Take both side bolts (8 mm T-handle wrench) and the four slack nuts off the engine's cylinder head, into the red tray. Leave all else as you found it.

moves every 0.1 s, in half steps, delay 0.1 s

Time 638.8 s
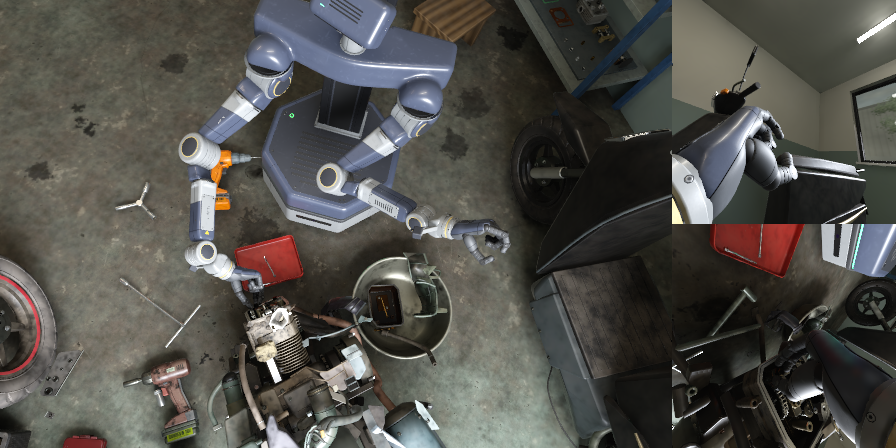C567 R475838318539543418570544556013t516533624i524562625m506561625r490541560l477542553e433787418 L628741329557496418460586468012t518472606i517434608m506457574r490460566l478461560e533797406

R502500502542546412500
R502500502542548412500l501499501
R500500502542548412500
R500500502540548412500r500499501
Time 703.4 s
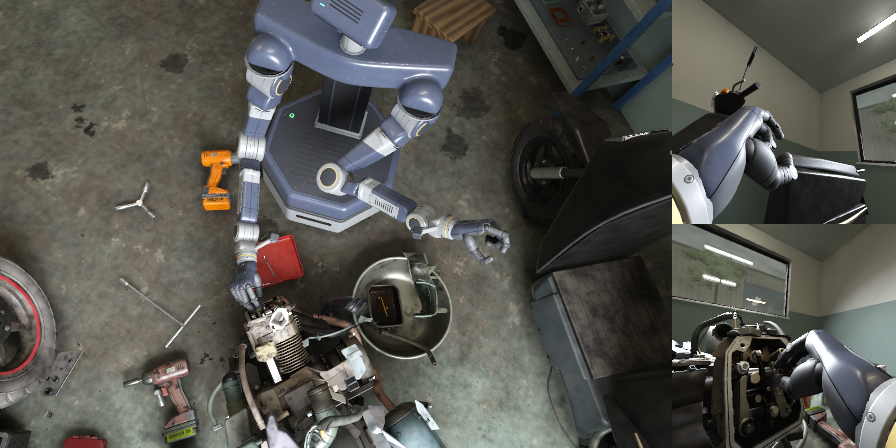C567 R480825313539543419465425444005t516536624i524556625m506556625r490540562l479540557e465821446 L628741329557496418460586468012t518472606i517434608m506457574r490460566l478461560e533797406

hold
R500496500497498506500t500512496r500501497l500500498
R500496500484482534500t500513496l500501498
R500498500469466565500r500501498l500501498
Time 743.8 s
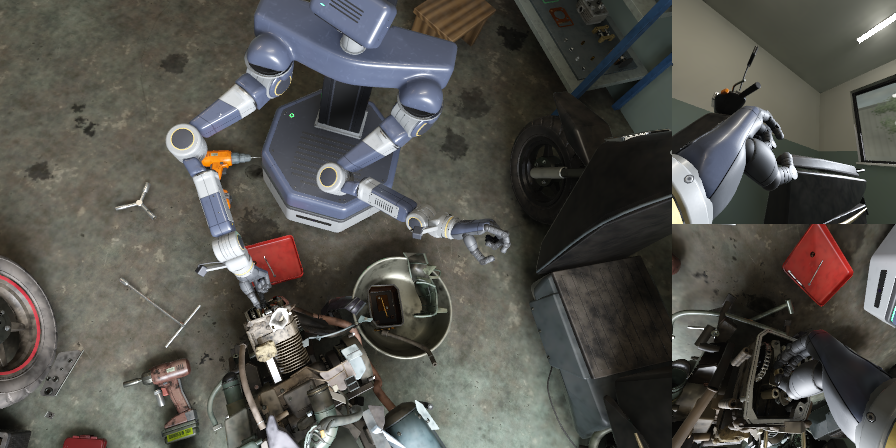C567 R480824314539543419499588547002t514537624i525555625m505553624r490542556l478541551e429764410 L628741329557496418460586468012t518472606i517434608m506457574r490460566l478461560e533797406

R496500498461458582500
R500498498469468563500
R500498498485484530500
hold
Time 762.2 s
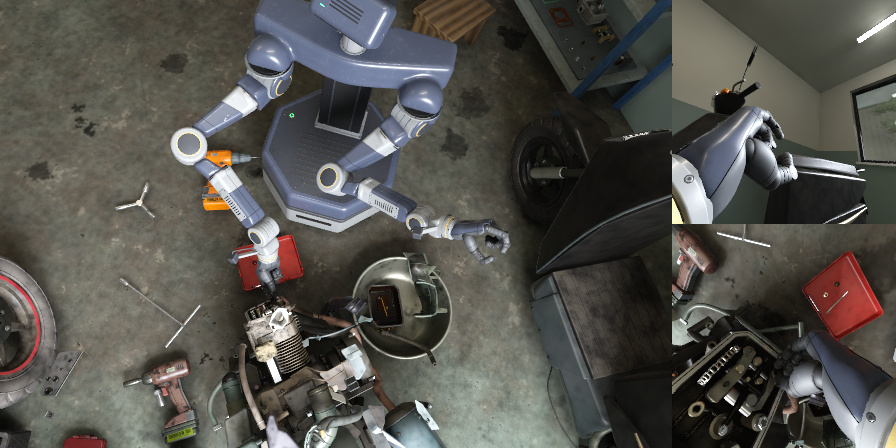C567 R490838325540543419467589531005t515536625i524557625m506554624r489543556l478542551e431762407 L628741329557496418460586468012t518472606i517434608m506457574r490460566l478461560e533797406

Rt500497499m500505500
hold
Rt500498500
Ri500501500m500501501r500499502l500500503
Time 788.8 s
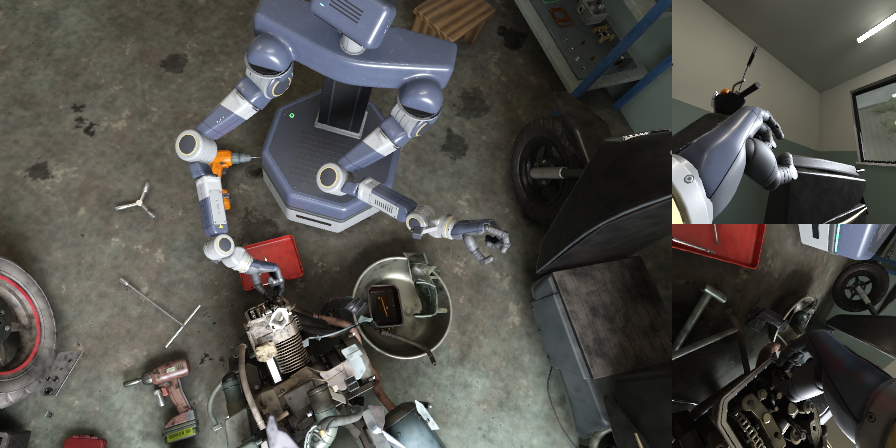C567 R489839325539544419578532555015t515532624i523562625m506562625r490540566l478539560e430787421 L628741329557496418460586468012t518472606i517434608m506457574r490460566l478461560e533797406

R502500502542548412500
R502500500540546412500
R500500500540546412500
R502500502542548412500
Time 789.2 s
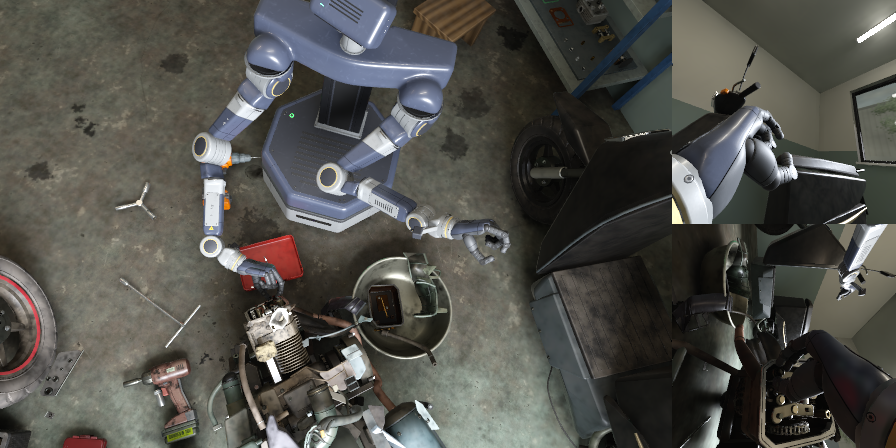C567 R489839325539543419589459521015t515532624i523562625m506562625r490540566l478539560e438802430 L628741329557496418460586468012t518472606i517434608m506457574r490460566l478461560e533797406

R502500502542548412500
R502498502540546412500
R502498502540546412500
R502498500542548412500
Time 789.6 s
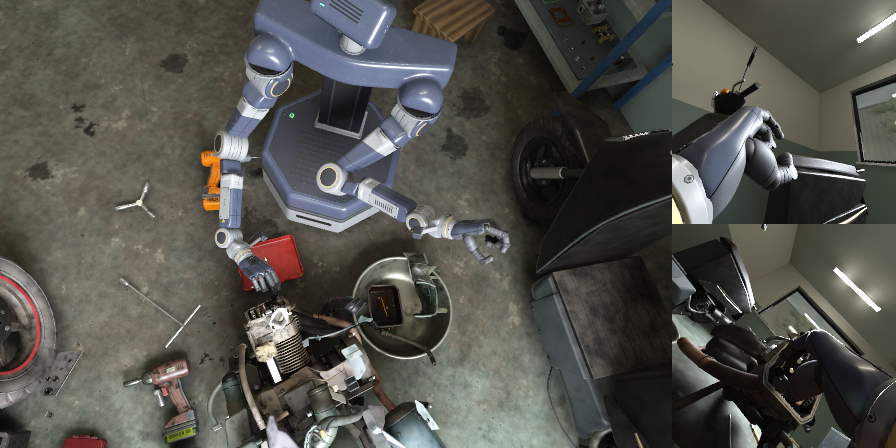C567 R489839325540543419542413475015t515532624i523562625m506562625r490540566l478539560e450815442 L628741329557496418460586468012t518472606i517434608m506457574r490460566l478461560e533797406

R502498500542548414500
R504498502536540426500
R504498502529534439500
R502496500524530446500
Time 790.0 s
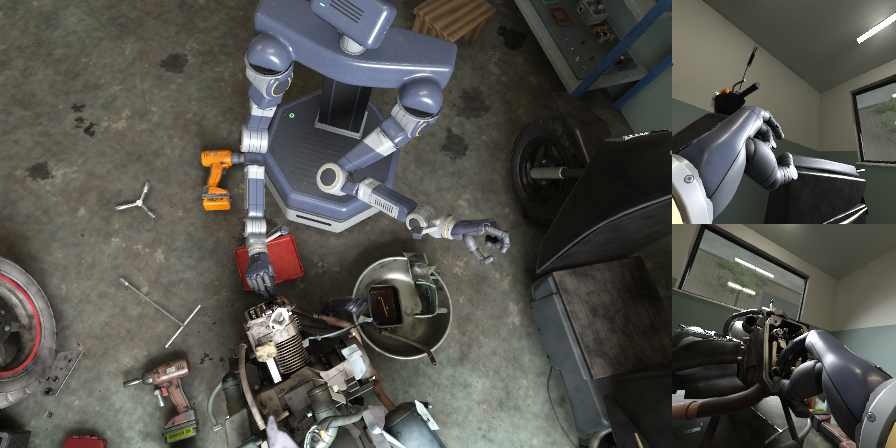C567 R489839325539543419475420446015t515532624i523562625m506562625r490540566l478539560e467823454 L628741329557496418460586468012t518472606i517434608m506457574r490460566l478461560e533797406

R502498500521526454500
R502498502518520464500
R502498502513516469500
R498496500511514473500
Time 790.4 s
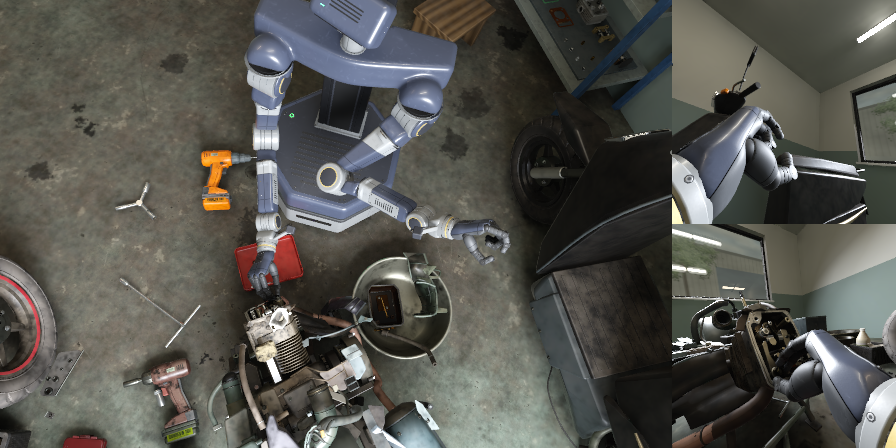C567 R490839325539543419442443442015t515532624i523562625m506562625r490540566l478539560e477825458 L628741329557496418460586468012t518472606i517434608m506457574r490460566l478461560e533797406

R500500500508508485500
R500500498t500503501i500498501m500496500
R498500498500502500500t500504501i500497501m500495500
Rt500505500i500495500m500494500
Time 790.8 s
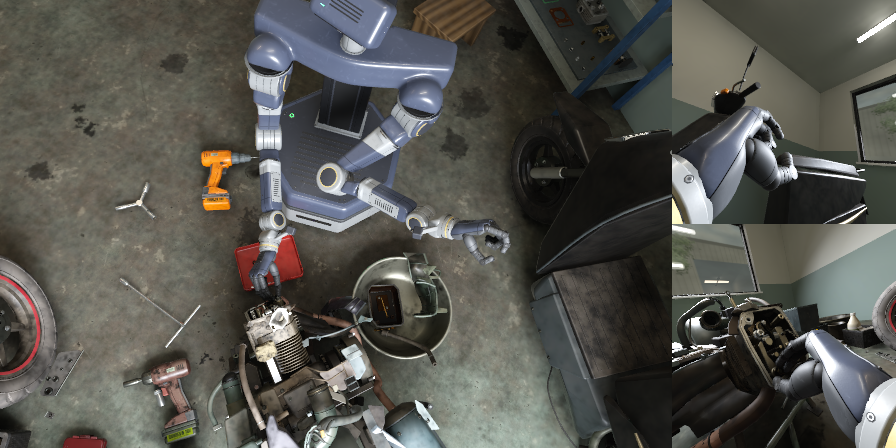C567 R490839325539543419434451443013t515533625i523561626m506560626r490540566l478539560e479825458 L628741329557496418460586468012t518472606i517434608m506457574r490460566l478461560e533797406

Rt500507500i500494500m500494500
Rt500503499i500498499m500499499
Rt501509497i499496498m500498498r500500499l501500499
Rt501515494i499493497m500495497r500500497l501500497
Rt502518493i498490497m499493497
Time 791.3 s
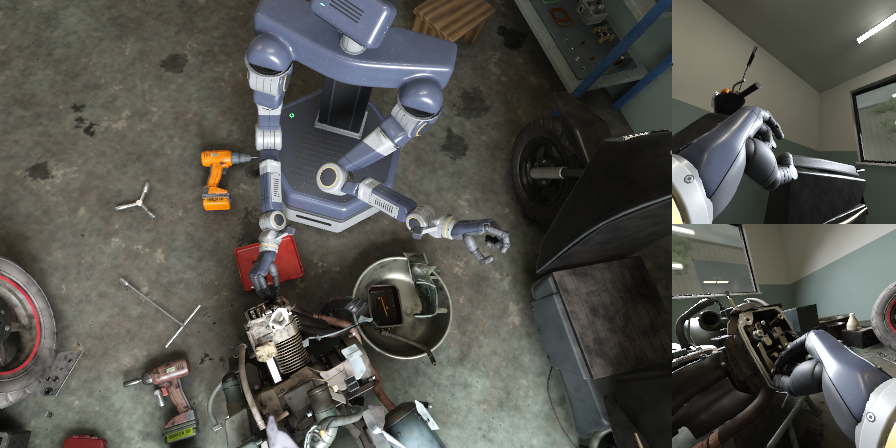C567 R490839325539543418434451443006t515536625i524559626m506556625r490540566l479539560e479825458 L628741329557496418460586468012t518472606i517434608m506457574r490460566l478461560e533797406

Rr500500497l501500497
Rr500500497
Rt501517494m500494497r500500497l501501497
Rr500500497
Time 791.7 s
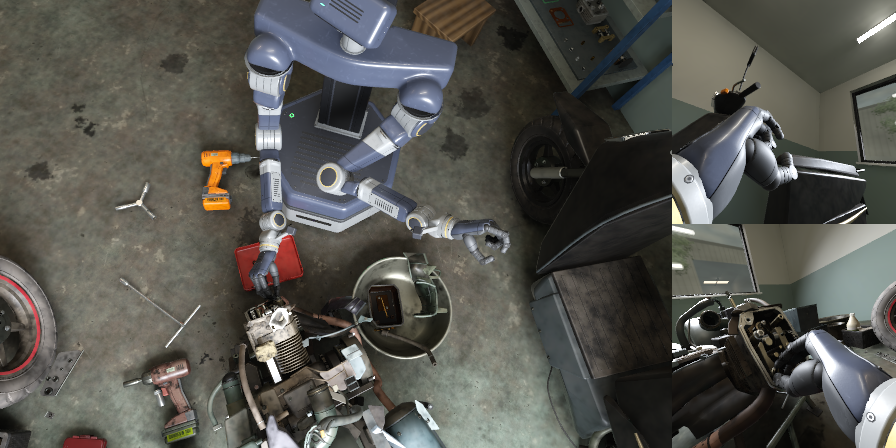C567 R490839325539543418434451443003t516538624i524558626m505555625r490540562l479539556e479825458 L628741329557496418460586468012t518472606i517434608m506457574r490460566l478461560e533797406

Rt500514495i499492497m500495498r500500497l500500498
Rt500512496i499494498m500496499r500501497l500500498
R500498500495494510500t500514495i499493497m500496498
R498498498490488521500t500516494i498492497m500495498l500501499
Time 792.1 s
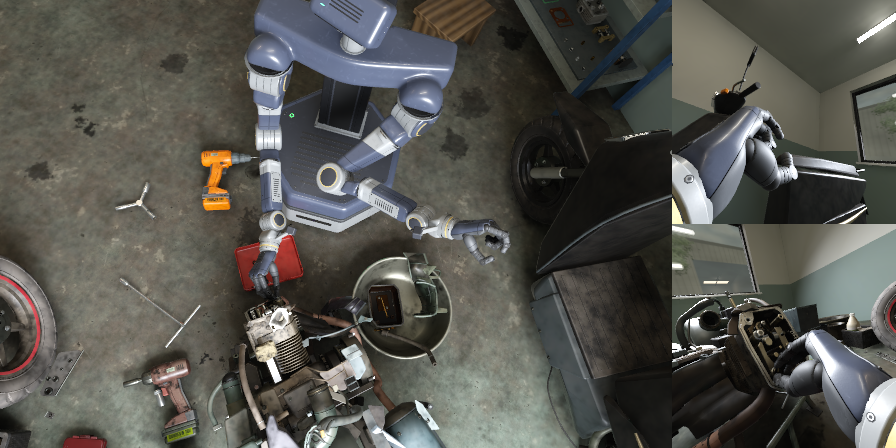C567 R490839325539543418434451443004t516537624i524557625m505554625r491540558l479539553e479825458 L628741329557496418460586468012t518472606i517434608m506457574r490460566l478461560e533797406

R498498498487486525500m500495497r499501499l500501499
R500498500487486527500t501518493
R500498500487486527500r500501499l500501499
R500498500487484529500i498491497r500502499
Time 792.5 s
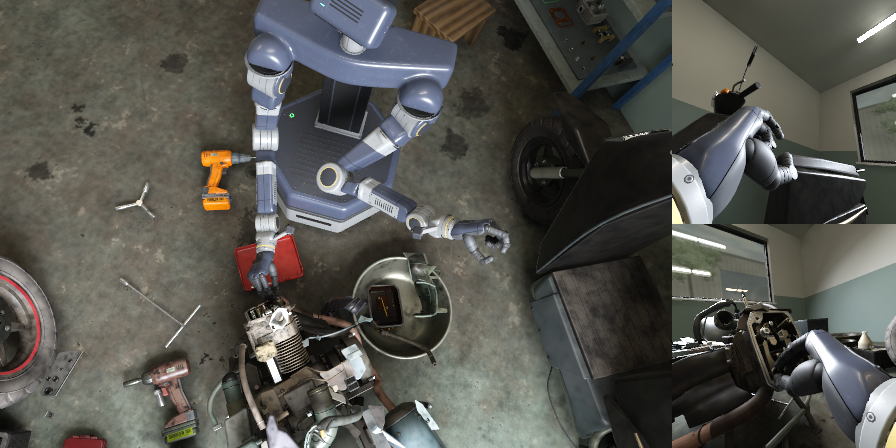C567 R490839325539543418449436442003t515538624i524558625m505554624r490541557l479541552e476825457 L628741329557496418460586468012t518472606i517434608m506457574r490460566l478461560e533797406

R500496498477476546500
R500496498466464569500
R500498500463458580500
R500498500461456582500
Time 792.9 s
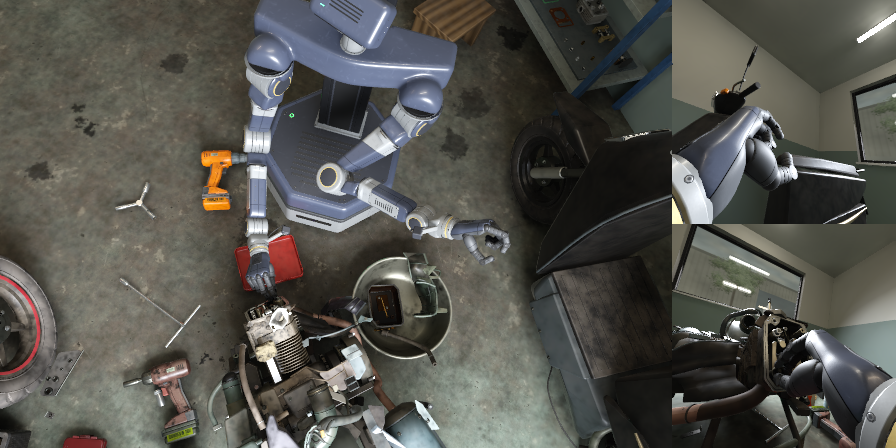C567 R489839325539543418486415449003t516538624i524558625m505554624r490543556l478541551e467823453 L628741329557496418460586468012t518472606i517434608m506457574r490460566l478461560e533797406

R502498500461456582500t500517494
R502498500461456582500
R502498500461456582500
R502498500461456582500
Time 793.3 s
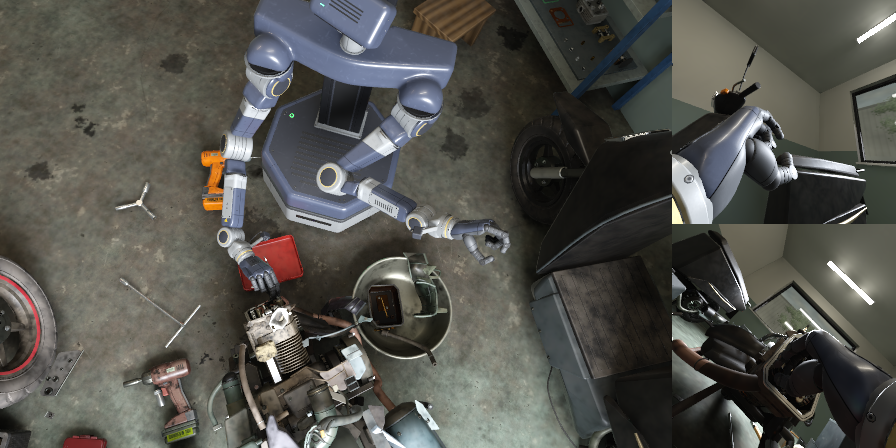C567 R489839325539542418553417482003t515538624i524558626m505555625r490543556l478541551e452816442 L628741329557496418460586468012t518472606i517434608m506457574r490460566l478461560e533797406

R502500500463456582500
R504500500463458582500
R504500502461458582500
R502502502461456582500
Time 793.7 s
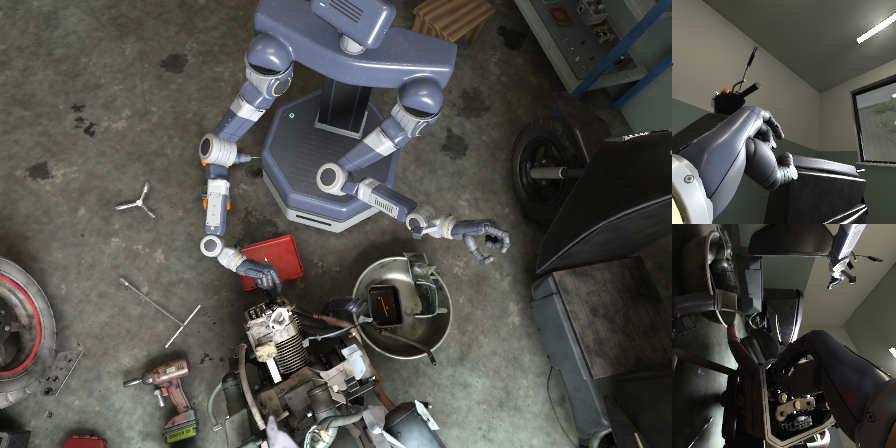C567 R489839325539543419590465525003t515538624i524558626m505555624r490543556l478541551e441805431 L628741329557496418460586468012t518472606i517434608m506457574r490460566l478461560e533797406

R502502502463456582500
R502502502463458582500
R502502502461458582500
R502502502461458582500
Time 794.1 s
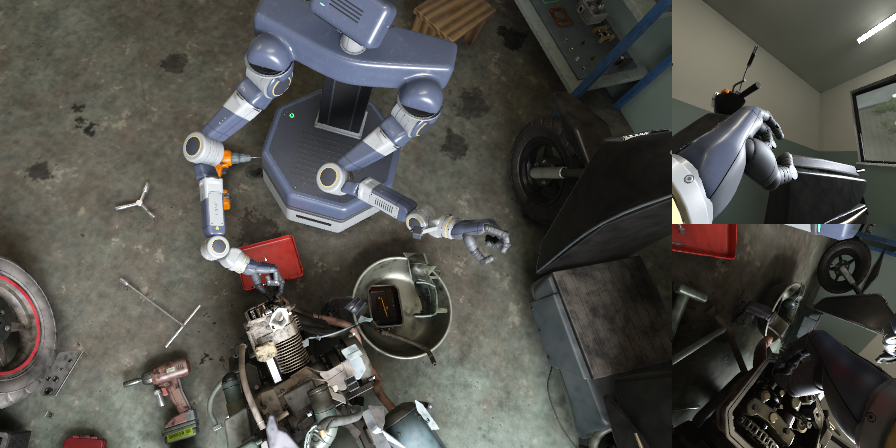C567 R489838325539543419577532554003t515538624i524557625m505555625r490543556l478541551e433792423 L628741329557496418460586468012t518472606i517434608m506457574r490460566l478461560e533797406

R502502500461458582500e483440468
R500502500463458582500
R500502502463458580500
R500502502461458578500t501515494i499494497m500496498
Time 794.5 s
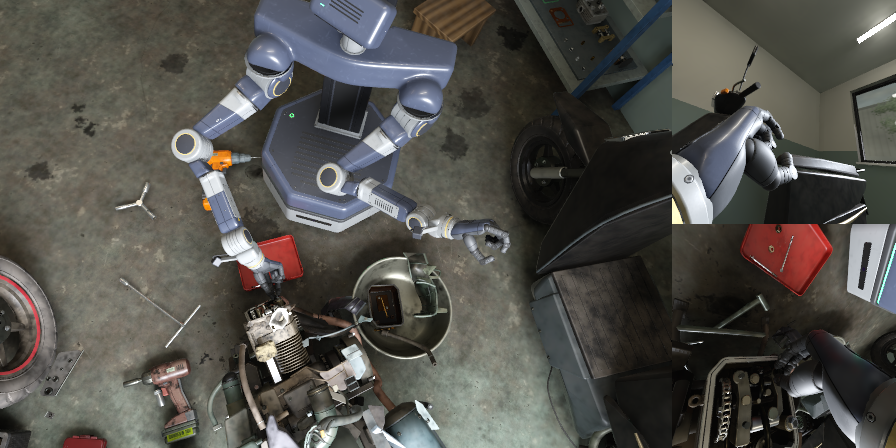C567 R490838325539543419521582554003t514538625i523556625m505555624r490543556l478541551e429778416 L628741329557496418460586468012t518472606i517434608m506457574r490460566l478461560e533797406

R500502500474472553500t500506498i499497499m500498499
R500500500490490521500t501500500i500501500m500501500
Rt500499500i500502500m500502500
Rt501498500i500504500m500504500
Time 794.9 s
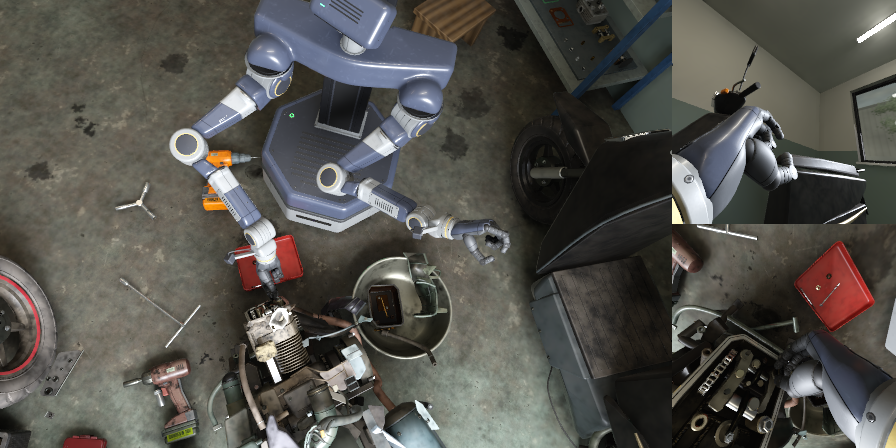C567 R490838325539543419476590537005t514536625i523556625m505555624r490543556l478541551e430768410 L628741329557496418460586468012t518472606i517434608m506457574r490460566l478461560e533797406

Rt501497499i500505500m500504500
Rt501496499m501505500r500500503l500500502
Rm501504501r500499504l500499503
Rt500499500i500501501m501502501r500498507l501498506
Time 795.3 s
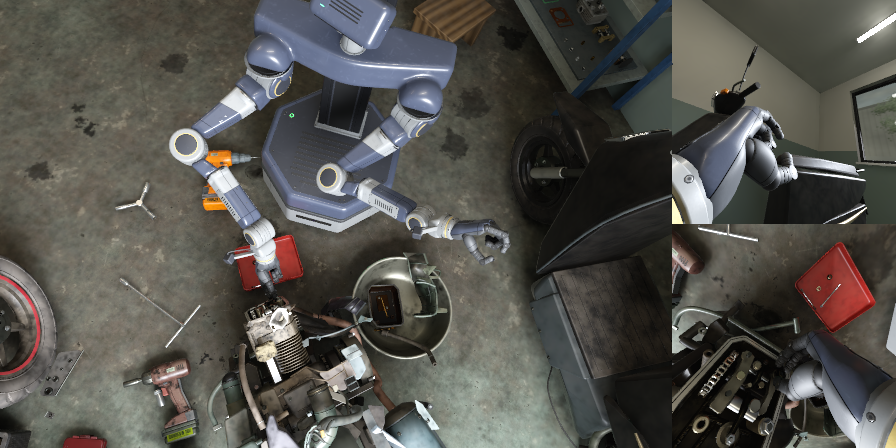C567 R489839325539543419477590537014t515532624i523561625m505560624r490543557l478541551e430768410 L628741329557496418460586468012t518472606i517434608m506457574r490460566l478461560e533797406

hold
Rr500501503l500500503
Rr500500502l500500502
Rl500500502
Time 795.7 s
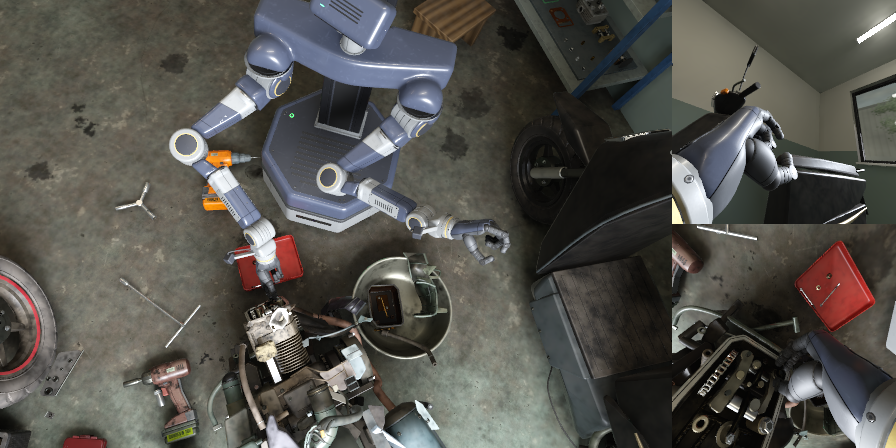C567 R489838325539543419477590537016t515531624i523562626m506562625r490541564l479540558e430768410 L628741329557496418460586468012t518472606i517434608m506457574r490460566l478461560e533797406

R502500500500500498500
R500500502508508483500r500499501
R498498502518520464500
R498498502528532443500
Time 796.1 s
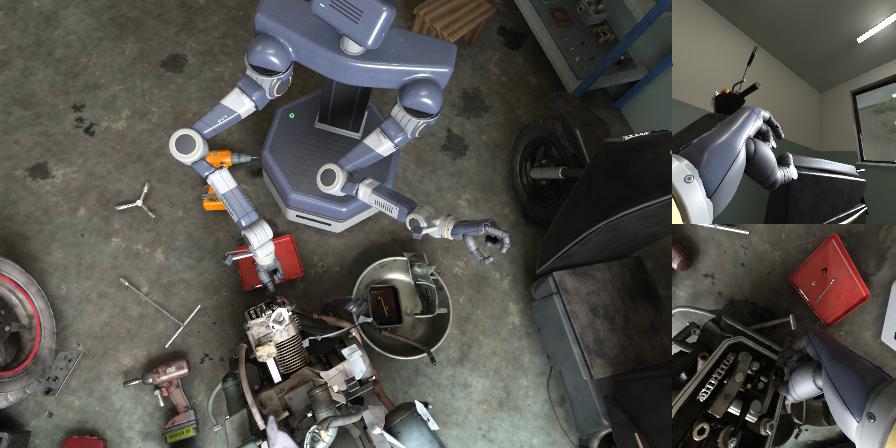C567 R489839325539543419487590542016t515531624i523562626m506562625r490540565l479539559e429769411 L628741329557496418460586468012t518472606i517434608m506457574r490460566l478461560e533797406

R500500502537540424500
R498500500540544414500
R500500500540546412500
R500500502542546414500
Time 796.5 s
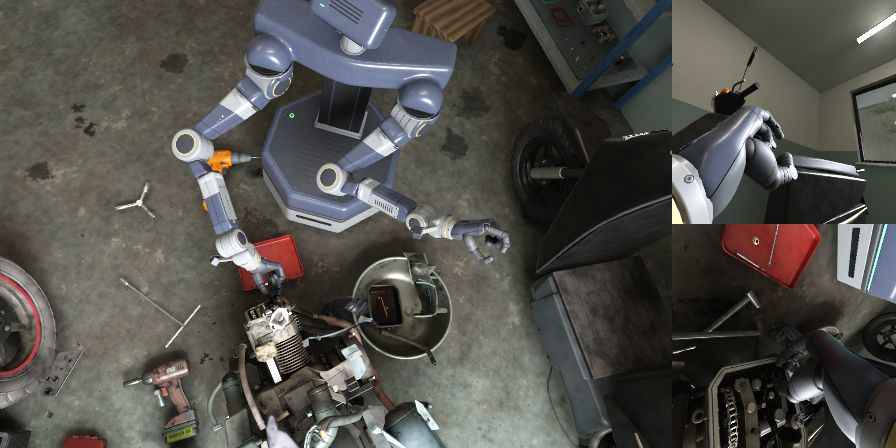C567 R489839325539543419550564558016t515531624i523562626m506562625r490540566l479539559e429782418 L628741329557496418460586468012t518472606i517434608m506457574r490460566l478461560e533797406

R500498502542544414500
R500498500540546414500
R502500500540546414500
R502500502540546414500
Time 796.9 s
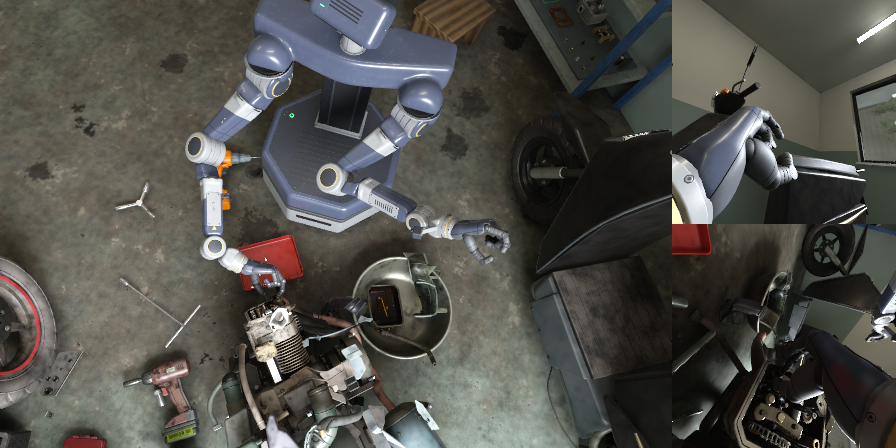C567 R489839325539544419591499542016t515531624i523562626m506562625r490540566l479539559e435796426 L628741329557496418460586468012t518472606i517434608m506457574r490460566l478461560e533797406

R502500502540546414500
R502500502540546414500
R502500502540546414500
R502500500540546414500
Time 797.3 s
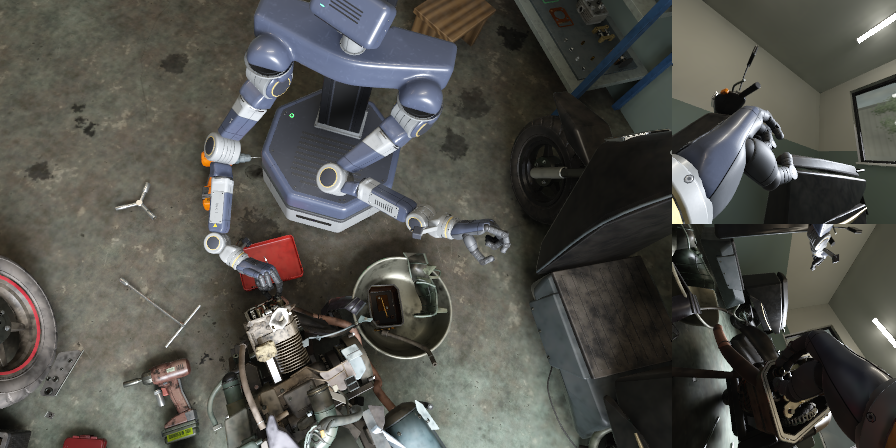C567 R489839325539543419575434501016t515531624i523562626m506562625r490540566l479539559e444810435 L628741329557496418460586468012t518472606i517434608m506457574r490460566l478461560e533797406

R502500500540546414500
R502498502540546414500
R502496502540546414500
R502496500537544420500
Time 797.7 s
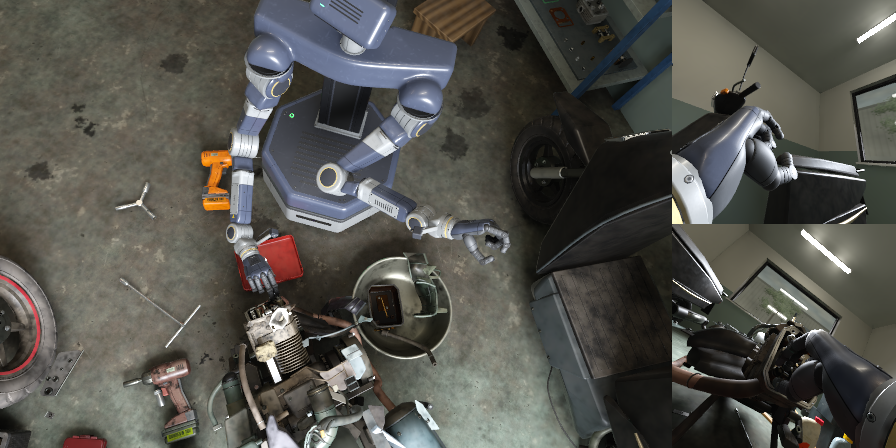C567 R489839325539543419512410458016t515531624i523562626m506562625r490540566l479539559e459820448 L628741329557496418460586468012t518472606i517434608m506457574r490460566l478461560e533797406

R502498500534540425500
R502498502531534437500
R504498502523526452500
R504498502518520464500
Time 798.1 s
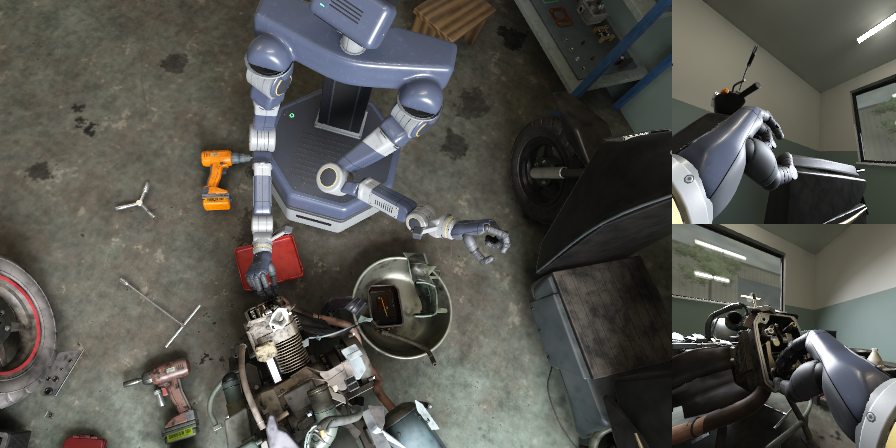C567 R489839325539543419455432442016t515531624i523562626m506562625r490540566l479539559e474825457 L628741329557496418460586468012t518472606i517434608m506457574r490460566l478461560e533797406

R502498500513514475500
R500498500i500498500m500499500
Rt500504500i500494500m500495500
hold
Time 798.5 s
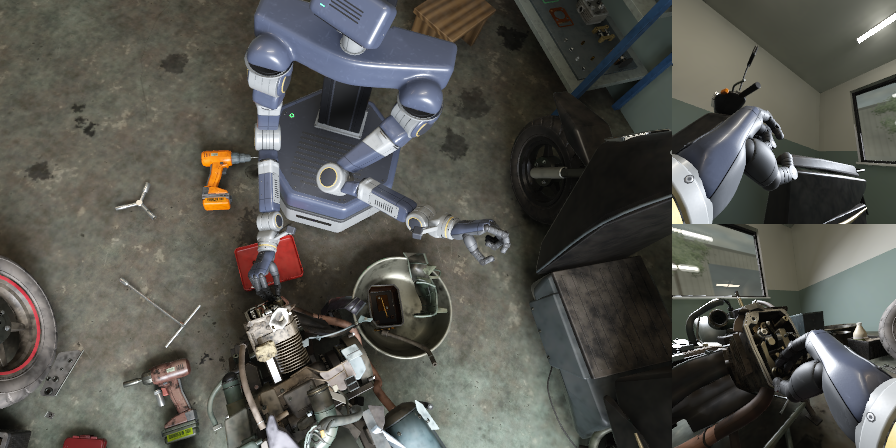C567 R490839325539543419441444442015t515531624i524561626m506562625r490540566l479539559e478825458 L628741329557496418460586468012t518472606i517434608m506457574r490460566l478461560e533797406

Rt500504500i500499499m500495500
Rt500504500m500495500
Rt500504500m500495500
Rt501502499i500496499m500498499
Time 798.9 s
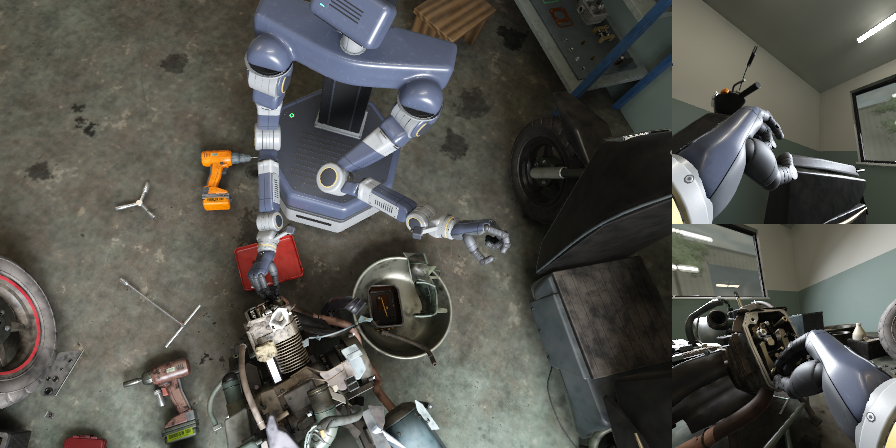C567 R489839325539543418441444442007t515535625i524560625m506556626r490540566l479539559e478825458 L628741329557496418460586468012t518472606i517434608m506457574r490460566l478461560e533797406

R502500498t501507497i499494499m500497497r500500498l500500499
Rt501508497r500500497l500500497
Rt501510497i499494498m500496498r500500497
Rt501511497r500500497l501501498
Rt501512496i499494498m500495498r500500497l501501498
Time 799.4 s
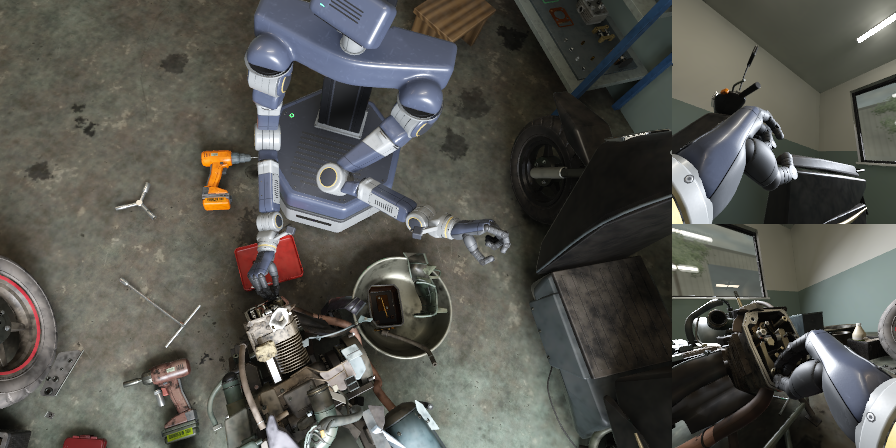C567 R490839325539543418441444442005t515536624i524557625m506555624r490540563l478540557e478825458 L628741329557496418460586468012t518472606i517434608m506457574r490460566l478461560e533797406

Rt501513496i498493498m500494498l500501498
Rt501514495r500501498l500500498
R502498500495494510500
R502498500487486523500t501516494i498492497m499493497r500501498l500501498
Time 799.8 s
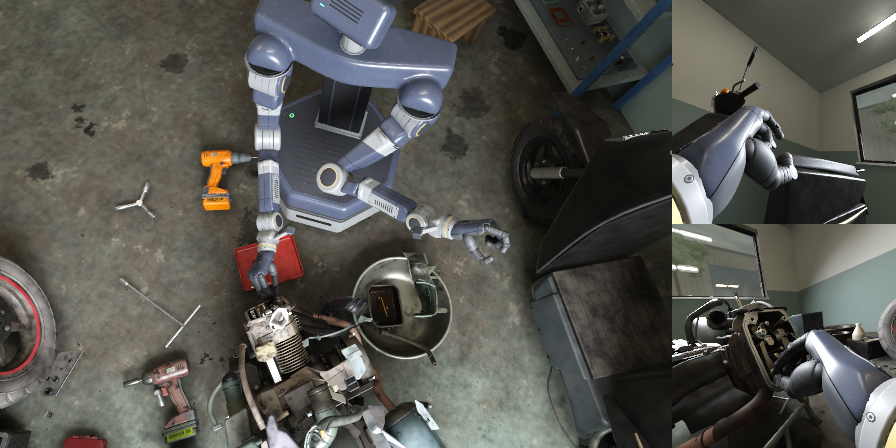C567 R489839325538543418441444442005t515536624i524557625m507555625r490540560l479541554e478825458 L628741329557496418460586468012t518472606i517434608m506457574r490460566l478461560e533797406

R502498498484482532500
R502498498482480536500i498491497r499501498l500501498
R502498500479478542500
R502498500474468557500
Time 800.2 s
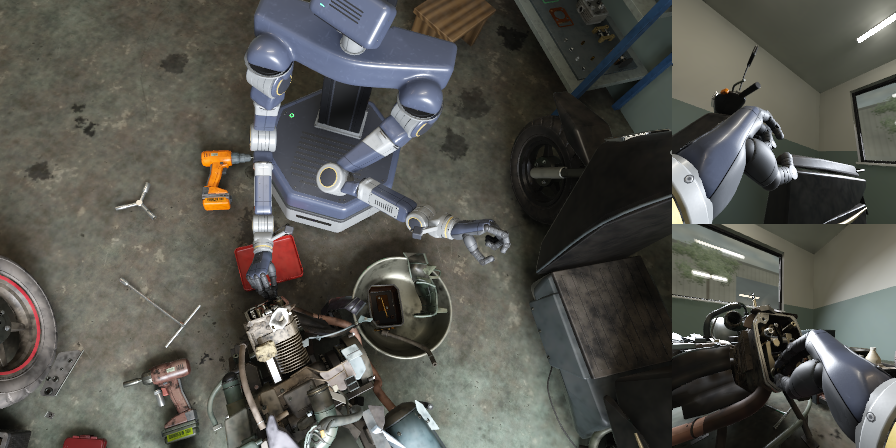C567 R489839325539543418461427444002t513538623i523557625m506552624r490541558l478542552e474825457 L628741329557496418460586468012t518472606i517434608m506457574r490460566l478461560e533797406

R502498500466460575500i498489496m500496498r500501499l500500499
R502500500461456582500
R504500500461456582500
R504500502463456582500
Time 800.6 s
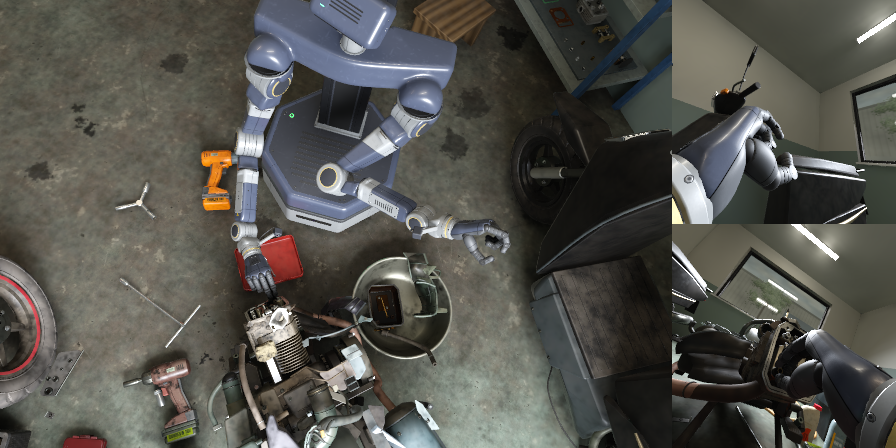C567 R489839325539542418518409462002t513538623i523558626m506552624r490542556l478542551e461821449 L628741329557496418460586468012t518472606i517434608m506457574r490460566l478461560e533797406

R504500502463456582500e432452442
R504502502461456582500t504514496i498488496
R504502502461456582500
R504502502463456584500
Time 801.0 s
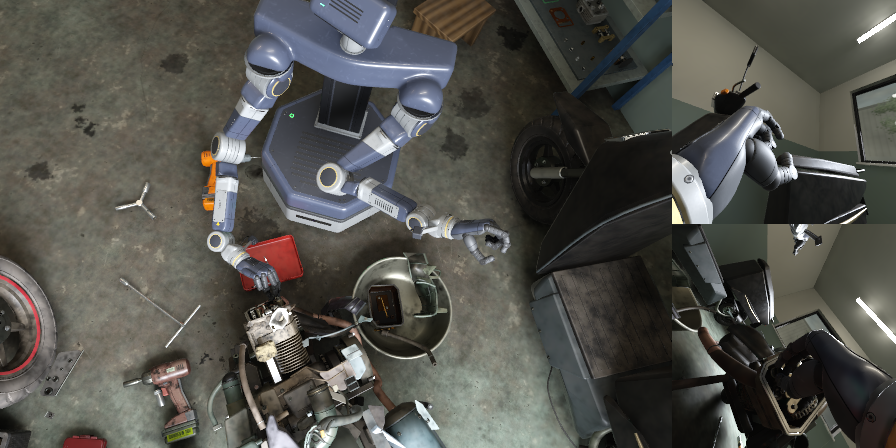C567 R489838325539542418575434502002t513539623i523558626m506552625r490542556l478542551e447811436 L628741329557496418460586468012t518472606i517434608m506457574r490460566l478461560e533797406

R504504502463456584500
R502504502461458582500
R502504502461458582500
R502504502461456582500
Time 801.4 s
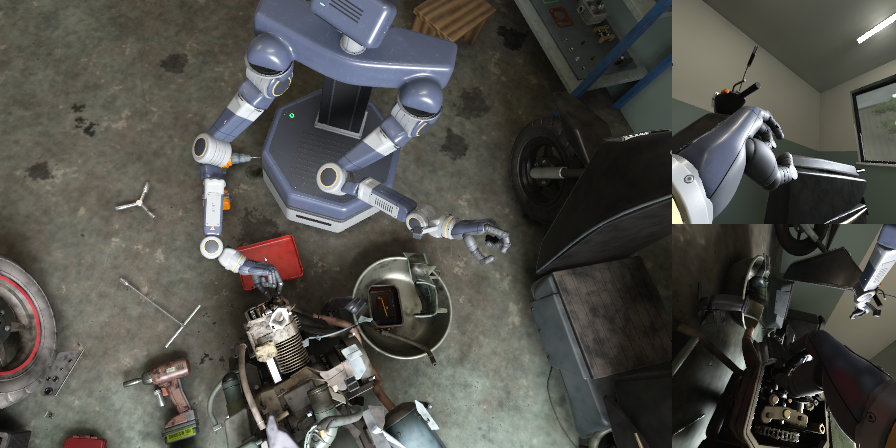C567 R489838325539543419591495541002t513539624i523558626m506552625r490542556l478542551e437800427 L628741329557496418460586468012t518472606i517434608m506457574r490460566l478461560e533797406

R500504502461456584500
R500504500461458584500t505515494i498488495m500497498
R498504500461458582500
R498504500461458582500
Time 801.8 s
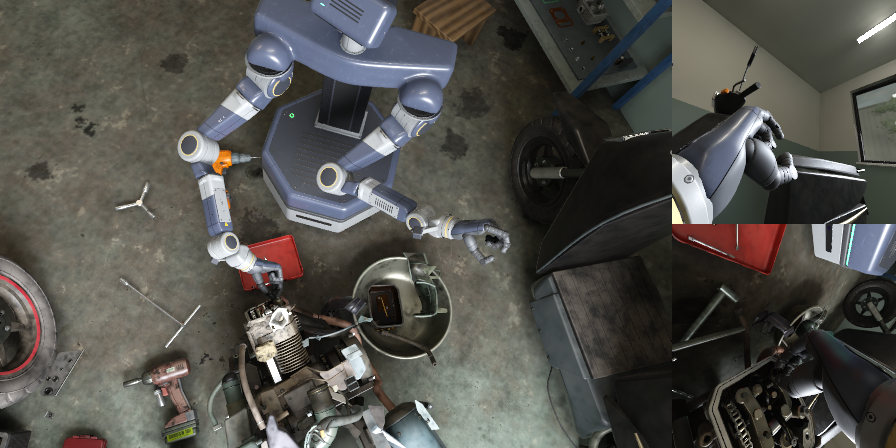C567 R490838325539543419556559558002t513538624i523557626m506552624r490542556l478542551e431786420 L628741329557496418460586468012t518472606i517434608m506457574r490460566l478461560e533797406

R496502500461458582500
R496502500461456582500t506516495m501498500
R496500500464460574500t505511497i499493498m500499500
R496498498477478544500t501504499i500498499
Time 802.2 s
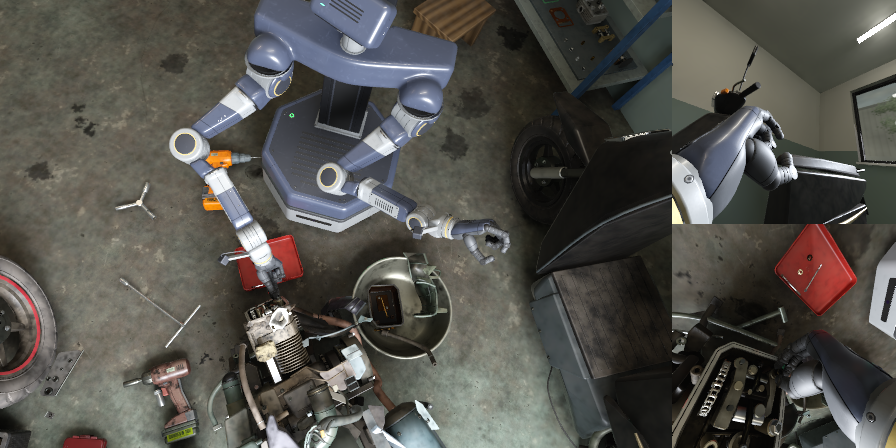C567 R490838325539544419490590543002t513537624i523556625m506551624r490542556l478542551e429771412 L628741329557496418460586468012t518472606i517434608m506457574r490460566l478461560e533797406

R496498498493494513500t500499500i500501500m500501500
Rt500498500i500503500m500503500
R498496498t501498500i500504500m500504500
Rt502498499i500505500m500505499
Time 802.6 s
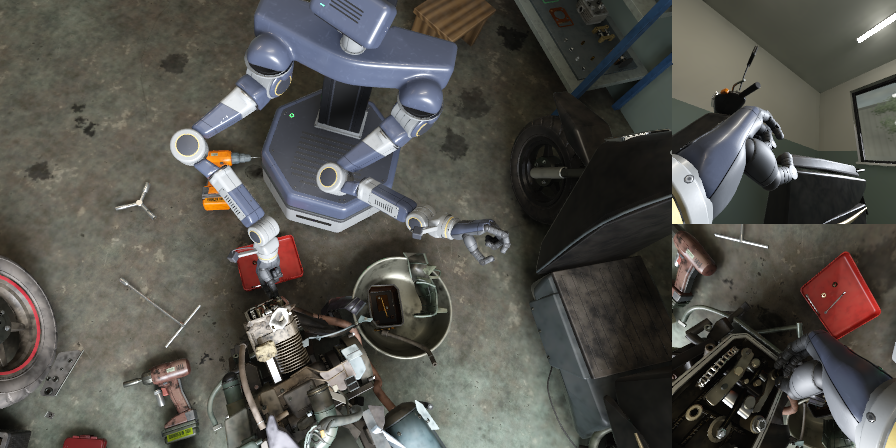C567 R489839325539544419468589532007t511533624i524557625m505554625r490542556l478542551e430767410 L628741329557496418460586468012t518472606i517434608m506457574r490460566l478461560e533797406

R504496498t503498499i500503500m500507499r500499504l500499501
Rt503498500m501508500l501498505
Rt502499500m501504501r500497504l501499504
Rt501501500r500499505l501498504
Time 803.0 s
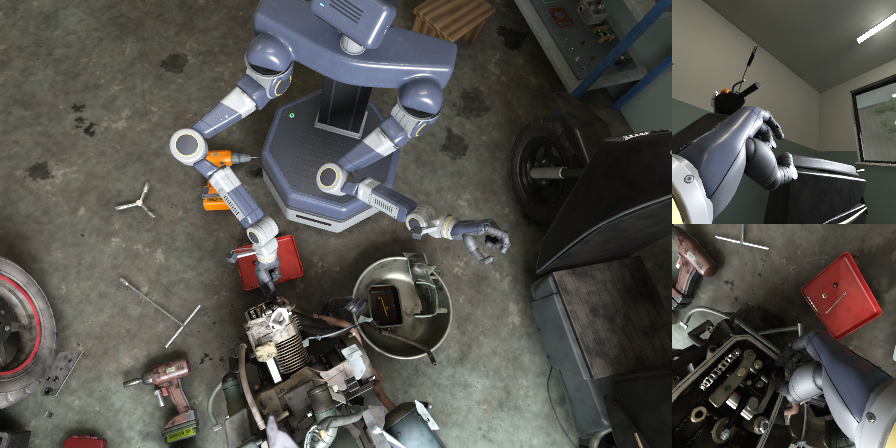C567 R489838325538543418468589533016t514531624i524562625m506562624r490542559l478540553e430767410 L627741329557496418460586468012t518472606i517434608m506457574r490460566l478461560e533797406

Rt500501500r500500505l500499504
Rl500499504
Rr500500502l500500502
hold
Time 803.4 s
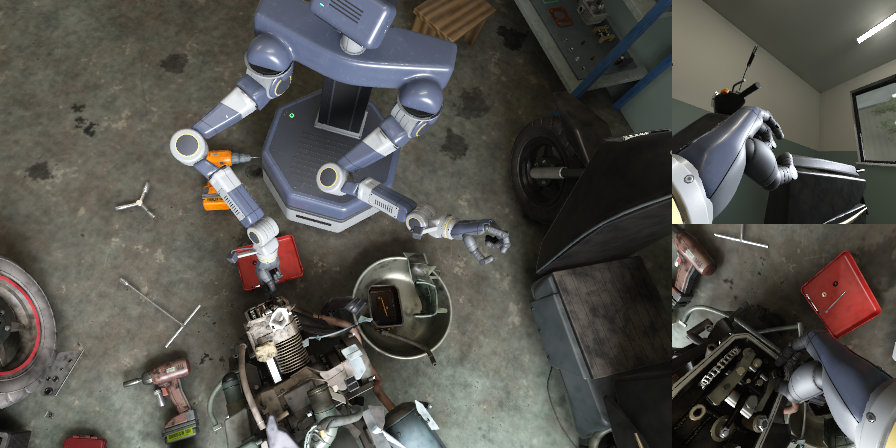C567 R489838325539543418469589532016t515531624i524562625m506563625r490541565l478539558e430767409 L628741329557496418460586468012t518472606i517434608m506457574r490460566l478461560e533797406

hold
R500500500506506487500
R500500500516516468500
R498500502526530445500
R498498502536540426500
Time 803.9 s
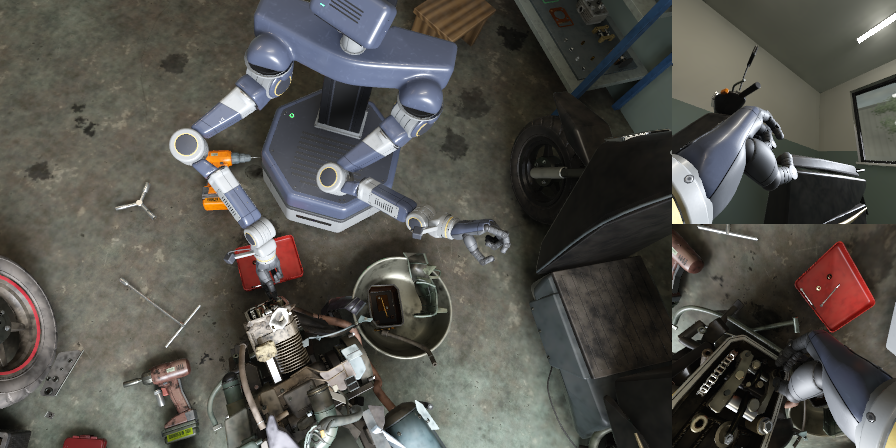C567 R490839325539543419481590539016t515531624i524562625m506563625r490540566l478539559e430769411 L628741329557496418460586468012t518472606i517434608m506457574r490460566l478461560e533797406

R500498500542544414500e504578541
R500498500542546410500
R500500502542548410500
R500500500540548412500
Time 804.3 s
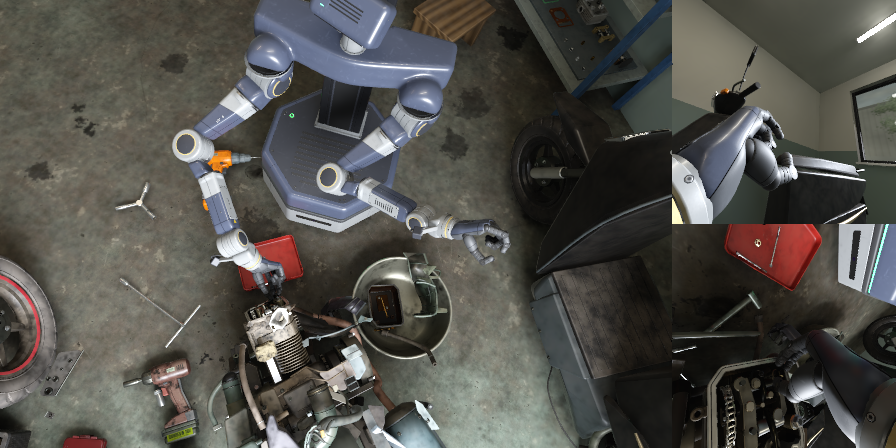C567 R489839325539544419548565558016t515531624i524562625m506563625r490540566l478539559e430784419 L628741329557496418460586468012t518472606i517434608m506457574r490460566l478461560e533797406

R500500500540546412500
R500500500542546410500
R502500502542546410500
R502500502542546412500
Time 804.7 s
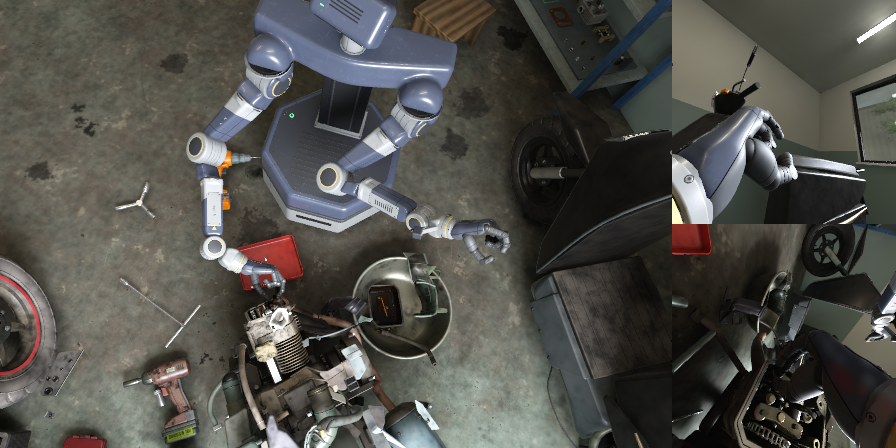C567 R489839325539543419590498543016t515531624i524562625m506563625r490540566l478539559e436798427 L628741329557496418460586468012t518472606i517434608m506457574r490460566l478461560e533797406

R502500502542548412500
R502500500540548412500
R502498500540548412500
R502498502542546412500
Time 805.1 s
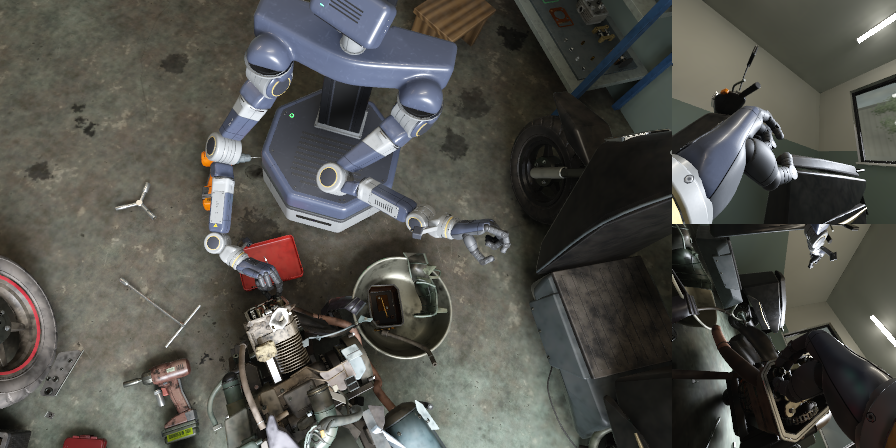C567 R489839325539543419573432499016t515531624i524562625m506563625r490540566l478539559e447812437 L628741329557496418460586468012t518472606i517434608m506457574r490460566l478461560e533797406

R502498502542546412500
R502498502542548414500
R502498500539546418500
R502496500534542425500
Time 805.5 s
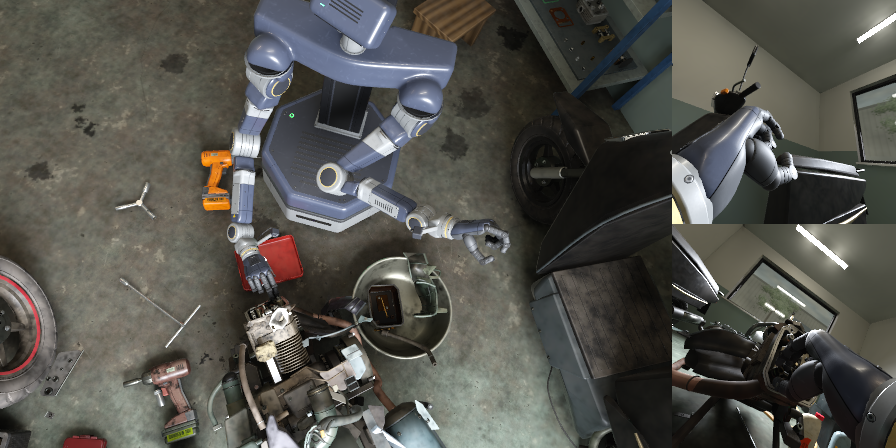C567 R489839325539543419509410456016t515531624i524562625m506563625r490540566l478539559e462822450 L628741329557496418460586468012t518472606i517434608m506457574r490460566l478461560e533797406

R504498502532536433500
R504498502526528447500
R502498500519522460500
R502498500513516471500t500504500i500496500m500495500
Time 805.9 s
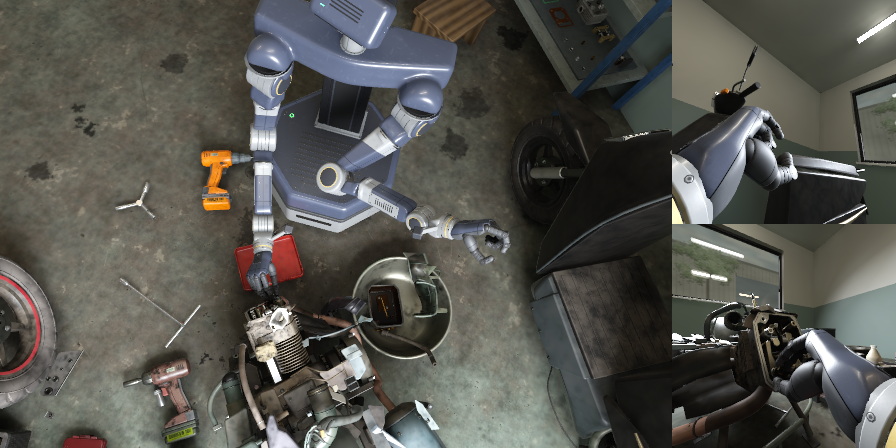C567 R489839325539543419453433442016t515531624i524562625m506563625r490540566l478539559e475825457 L628741329557496418460586468012t518472606i517434608m506457574r490460566l478461560e533797406

R502498502508508485500
Rt500504500i500495500m500495500
Rt500503500i500501500m500495500
Rt500503501m500499500
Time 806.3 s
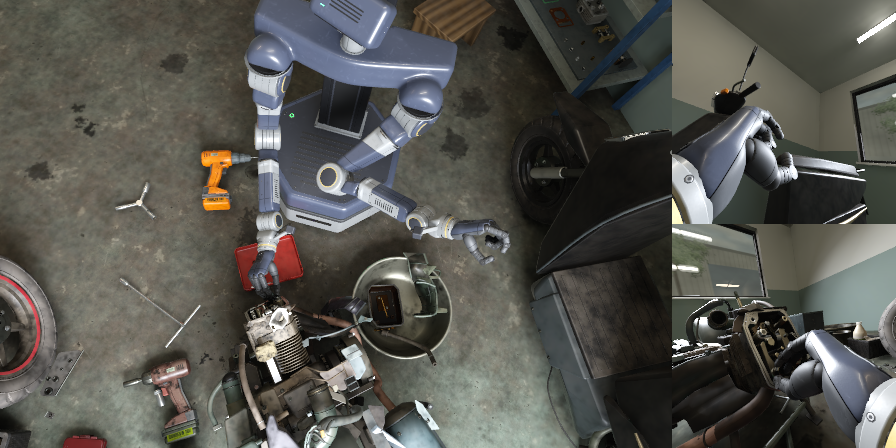C567 R490839325539543419441445442009t515535624i524559626m506558625r490540566l478539559e478825459 L628741329557496418460586468012t518472606i517434608m506457574r490460566l478461560e533797406

Rt500500501i499499499m500499499
Rt501505498i499494499m500497498
Rt501511495i499491498m499493497r500500497l501501498
Rt501511495
Rr500500497l501501497
